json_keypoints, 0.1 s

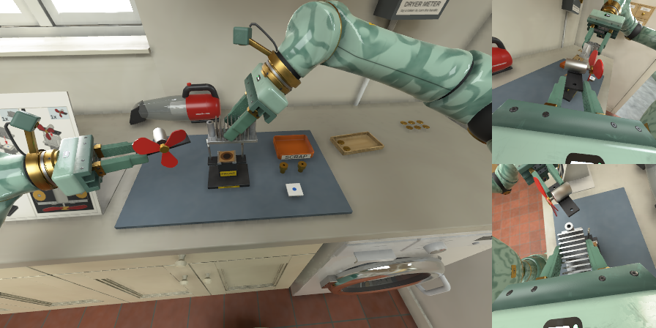R 478 -1 1133, 1 66 -75, 100 0 1, 44. L 450 187 1100, 39 -91 -14, -92 -40 1, 32. Base. Head -5 46. Camera 155 -6 1353, 69 -6 -72, -8 -100 0
{"right": {"points": [476.8, -80.6, 1222.3, 445.6, -0.9, 1132.4, 509.4, -0.8, 1133.0]}, "left": {"points": [402.8, 295.7, 1116.3, 426.4, 176.3, 1100.0, 473.6, 196.9, 1099.6]}, "base": [0.0, 0.0, 0.000], "head": [-0.080, 0.802]}

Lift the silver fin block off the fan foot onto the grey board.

{"right": {"points": [438.5, -99.6, 1207.0, 411.5, -20.0, 1117.4, 465.1, -19.7, 1117.5]}, "left": {"points": [402.7, 295.4, 1116.4, 440.8, 182.4, 1100.2, 459.1, 190.3, 1100.0]}}
